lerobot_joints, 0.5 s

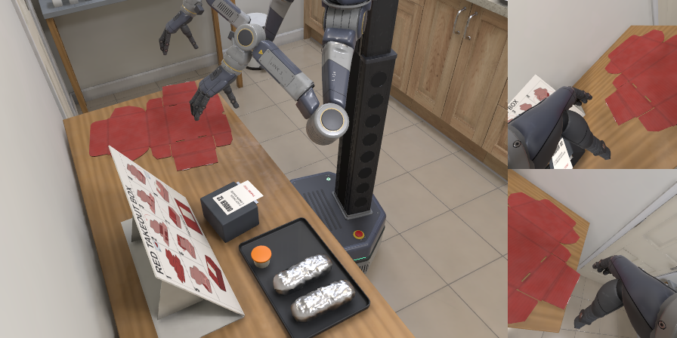R joints 18 31 -2 104 11 -99 -11, 515 -290 155, 0 0 -100, 100 0 0, 96, tips 15 -12 123, 21 106 124, 4 106 125, -13 107 122, -28 104 102. L joints 56 58 -67 120 41 -97 41, 461 209 199, 0 0 -100, -100 0 0, 96, tips 15 12 123, 21 -106 124, 4 -106 125, -13 -107 122, -28 -104 102. Torso joints 633. Base. Camera 558 1266 916, -13 -73 -67, -97 24 -6
{"right_j1.pos": 18.4, "right_j2.pos": 31.0, "right_j3.pos": -2.1, "right_j4.pos": 104.4, "right_j5.pos": 10.9, "right_j6.pos": -99.3, "right_j7.pos": -10.9, "right_grip.pos": 100, "right_thumb_x.pos": 15.0, "right_thumb_y.pos": -12.0, "right_thumb_z.pos": 123.1, "right_index_x.pos": 21.1, "right_index_y.pos": 105.6, "right_index_z.pos": 124.2, "right_middle_x.pos": 4.0, "right_middle_y.pos": 106.3, "right_middle_z.pos": 125.3, "right_ring_x.pos": -12.5, "right_ring_y.pos": 106.7, "right_ring_z.pos": 121.6, "right_little_x.pos": -28.1, "right_little_y.pos": 104.4, "right_little_z.pos": 102.2, "left_j1.pos": 56.0, "left_j2.pos": 57.6, "left_j3.pos": -67.2, "left_j4.pos": 120.0, "left_j5.pos": 40.9, "left_j6.pos": -97.1, "left_j7.pos": 40.8, "left_grip.pos": 100, "left_thumb_x.pos": 15.1, "left_thumb_y.pos": 12.0, "left_thumb_z.pos": 123.1, "left_index_x.pos": 21.1, "left_index_y.pos": -105.7, "left_index_z.pos": 124.2, "left_middle_x.pos": 4.0, "left_middle_y.pos": -106.2, "left_middle_z.pos": 125.3, "left_ring_x.pos": -12.5, "left_ring_y.pos": -106.9, "left_ring_z.pos": 121.5, "left_little_x.pos": -28.1, "left_little_y.pos": -104.4, "left_little_z.pos": 102.2, "t1.pos": 633.2, "forward.pos": 0.0, "left.pos": 0.0, "turn_left.pos": 0.0}

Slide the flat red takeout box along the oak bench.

{"right_j1.pos": 18.1, "right_j2.pos": 32.4, "right_j3.pos": -1.8, "right_j4.pos": 104.6, "right_j5.pos": 10.9, "right_j6.pos": -100.8, "right_j7.pos": -10.7, "right_grip.pos": 100, "right_thumb_x.pos": 14.9, "right_thumb_y.pos": -12.0, "right_thumb_z.pos": 123.1, "right_index_x.pos": 21.1, "right_index_y.pos": 105.6, "right_index_z.pos": 124.3, "right_middle_x.pos": 3.9, "right_middle_y.pos": 106.3, "right_middle_z.pos": 125.3, "right_ring_x.pos": -12.6, "right_ring_y.pos": 106.7, "right_ring_z.pos": 121.6, "right_little_x.pos": -28.2, "right_little_y.pos": 104.3, "right_little_z.pos": 102.2, "left_j1.pos": 55.1, "left_j2.pos": 58.9, "left_j3.pos": -65.6, "left_j4.pos": 119.8, "left_j5.pos": 42.2, "left_j6.pos": -98.2, "left_j7.pos": 41.0, "left_grip.pos": 100, "left_thumb_x.pos": 15.1, "left_thumb_y.pos": 12.0, "left_thumb_z.pos": 123.1, "left_index_x.pos": 21.1, "left_index_y.pos": -105.7, "left_index_z.pos": 124.2, "left_middle_x.pos": 4.0, "left_middle_y.pos": -106.2, "left_middle_z.pos": 125.3, "left_ring_x.pos": -12.5, "left_ring_y.pos": -106.9, "left_ring_z.pos": 121.5, "left_little_x.pos": -28.1, "left_little_y.pos": -104.4, "left_little_z.pos": 102.2, "t1.pos": 582.7, "forward.pos": 0.1, "left.pos": -0.1, "turn_left.pos": 0.0}
